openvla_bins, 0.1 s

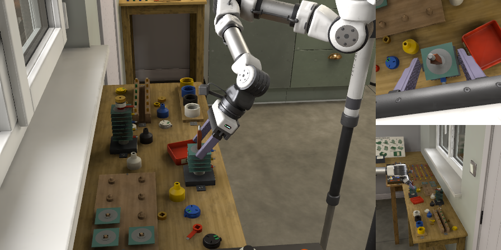R 31 56 1224, -58 74 35, -8 -48 87, 68. Base. Camera 737, 0 -88 -48

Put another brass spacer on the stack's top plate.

128 123 125 128 128 128 157 128 128 128
